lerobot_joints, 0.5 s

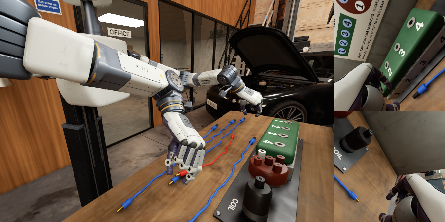R joints 98 46 -113 118 51 -99 88, 499 -285 958, -18 -42 -89, 92 -39 0, 18, tips 15 21 124, 16 66 125, 6 43 74, -10 40 65, -22 39 59. L joints 63 33 -61 83 31 -72 14, 707 229 958, 16 42 -89, -93 37 1, 21, tips 15 -21 125, 15 -69 126, 6 -43 74, -10 -40 67, -21 -39 60. Torso joints 716. Base. Camera 582 -568 1202, -34 89 -30, 94 35 -3
{"right_j1.pos": 97.6, "right_j2.pos": 46.1, "right_j3.pos": -113.5, "right_j4.pos": 118.2, "right_j5.pos": 50.9, "right_j6.pos": -99.4, "right_j7.pos": 88.3, "right_grip.pos": 19, "right_thumb_x.pos": 15.3, "right_thumb_y.pos": 21.4, "right_thumb_z.pos": 124.1, "right_index_x.pos": 15.9, "right_index_y.pos": 66.2, "right_index_z.pos": 124.8, "right_middle_x.pos": 6.1, "right_middle_y.pos": 43.1, "right_middle_z.pos": 74.0, "right_ring_x.pos": -9.7, "right_ring_y.pos": 40.2, "right_ring_z.pos": 65.4, "right_little_x.pos": -21.5, "right_little_y.pos": 39.2, "right_little_z.pos": 59.1, "left_j1.pos": 63.0, "left_j2.pos": 33.3, "left_j3.pos": -60.8, "left_j4.pos": 83.4, "left_j5.pos": 30.7, "left_j6.pos": -72.3, "left_j7.pos": 13.7, "left_grip.pos": 21, "left_thumb_x.pos": 15.3, "left_thumb_y.pos": -20.5, "left_thumb_z.pos": 124.6, "left_index_x.pos": 15.2, "left_index_y.pos": -68.8, "left_index_z.pos": 125.6, "left_middle_x.pos": 6.2, "left_middle_y.pos": -43.3, "left_middle_z.pos": 74.1, "left_ring_x.pos": -9.6, "left_ring_y.pos": -40.0, "left_ring_z.pos": 66.5, "left_little_x.pos": -21.0, "left_little_y.pos": -39.2, "left_little_z.pos": 59.8, "t1.pos": 715.5, "forward.pos": 0.0, "left.pos": 0.0, "turn_left.pos": 0.0}

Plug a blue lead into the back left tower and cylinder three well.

{"right_j1.pos": 90.5, "right_j2.pos": 35.2, "right_j3.pos": -119.5, "right_j4.pos": 106.1, "right_j5.pos": 47.6, "right_j6.pos": -100.8, "right_j7.pos": 88.5, "right_grip.pos": 13, "right_thumb_x.pos": 14.7, "right_thumb_y.pos": 24.5, "right_thumb_z.pos": 124.7, "right_index_x.pos": 15.1, "right_index_y.pos": 68.3, "right_index_z.pos": 125.8, "right_middle_x.pos": 6.2, "right_middle_y.pos": 43.3, "right_middle_z.pos": 74.0, "right_ring_x.pos": -9.8, "right_ring_y.pos": 40.1, "right_ring_z.pos": 66.1, "right_little_x.pos": -21.5, "right_little_y.pos": 39.2, "right_little_z.pos": 59.8, "left_j1.pos": 59.3, "left_j2.pos": 29.3, "left_j3.pos": -68.1, "left_j4.pos": 77.8, "left_j5.pos": 15.7, "left_j6.pos": -67.9, "left_j7.pos": 19.1, "left_grip.pos": 17, "left_thumb_x.pos": 15.3, "left_thumb_y.pos": -24.8, "left_thumb_z.pos": 124.2, "left_index_x.pos": 14.8, "left_index_y.pos": -68.6, "left_index_z.pos": 125.7, "left_middle_x.pos": 6.2, "left_middle_y.pos": -43.5, "left_middle_z.pos": 74.5, "left_ring_x.pos": -9.6, "left_ring_y.pos": -40.0, "left_ring_z.pos": 65.5, "left_little_x.pos": -21.2, "left_little_y.pos": -39.2, "left_little_z.pos": 60.0, "t1.pos": 715.3, "forward.pos": 0.0, "left.pos": -0.1, "turn_left.pos": 0.0}
